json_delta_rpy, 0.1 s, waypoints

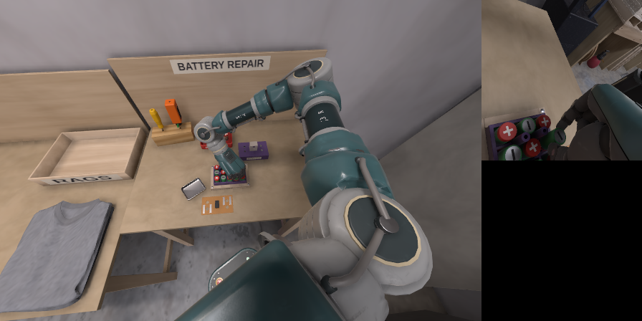R 385 -209 77, -1 1 -100, -96 -27 1, 7, tips 15 32 124, 15 64 125, 7 45 63, -10 42 56, -22 42 51. Base. Head -35 56. Camera 112 -44 652, 46 -31 -83, -57 -82 0

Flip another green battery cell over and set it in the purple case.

{"arm": {"position": {"x": 0.8, "y": -0.2, "z": -8.7}, "rotation": {"roll": -0.4, "pitch": -0.4, "yaw": -0.6}, "grip": 0.00, "thumb": {"thumb_x": 1.3, "thumb_y": 12.5, "thumb_z": -3.8}, "index": {"index_x": 2.0, "index_y": -11.1, "index_z": -2.7}, "middle": {"middle_x": -0.1, "middle_y": -0.8, "middle_z": 0.5}, "ring": {"ring_x": -0.2, "ring_y": 0.2, "ring_z": -0.1}, "little": {"little_x": 0.7, "little_y": -0.8, "little_z": 0.4}}, "base": {"forward": -0.1, "left": 0.1, "turn_left": 0.0}, "head": {"pan": 0.2, "tilt": 0.0}}
